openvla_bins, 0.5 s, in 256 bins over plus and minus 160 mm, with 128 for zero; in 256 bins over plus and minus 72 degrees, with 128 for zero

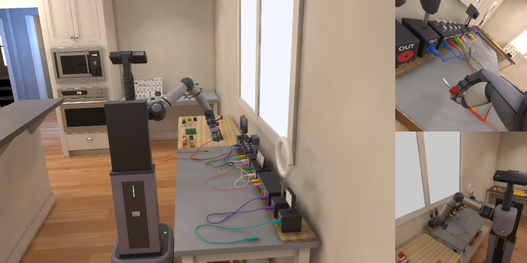R 140 57 2224, 23 93 30, 6 29 -96, 8, tips 14 30 104, 17 52 106, 4 51 105, -10 46 102. Base. Camera 1582, -4 -96 -29

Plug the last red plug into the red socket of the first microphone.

171 136 132 128 120 124 0 128 128 128 128 128 128 128 128 128 128 128 128 128 128 128
